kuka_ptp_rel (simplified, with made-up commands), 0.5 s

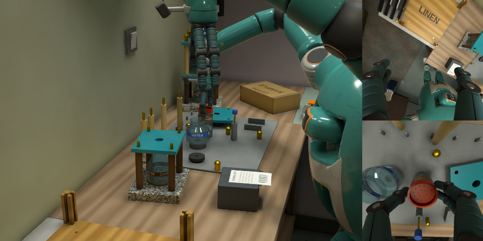R joints 72 117 -84 98 -71 66 -74, 317 -604 106, 0 -2 -100, -37 -93 2, 49, tips 0 -35 145, 12 31 147, -12 32 147. L joints 138 56 -85 62 -60 115 -48, 492 187 468, 0 0 -100, 0 -100 0, 126, tips 0 75 145, 12 -74 147, -12 -74 147. Torso joints 462. Base. Camera 671 1088 703, -14 -93 -34, -99 16 -1

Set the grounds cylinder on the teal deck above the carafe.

R: PTP_REL {A1 1.16, A2 1.60, A3 2.72, A4 -0.09, A5 0.61, A6 4.18, A7 -0.34}
R: GRIP(31.3)
R: SET_thumb({thumb_x 0.0, thumb_y 14.5, thumb_z -3.9})
R: SET_index({index_x 0.0, index_y -12.4, index_z -3.5})
R: SET_middle({middle_x 0.0, middle_y -12.0, middle_z -3.5})
